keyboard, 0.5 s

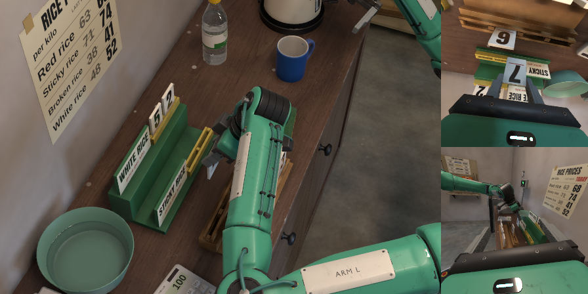R 249 1007 1144, -61 7 -79, -77 -28 57, 110. L -12 1157 878, -47 86 19, -38 -1 -92, 49. Camera 1316, 0 79 61, 100 0 0

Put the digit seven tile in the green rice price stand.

R> w1 L> a42 f35 w64 x11
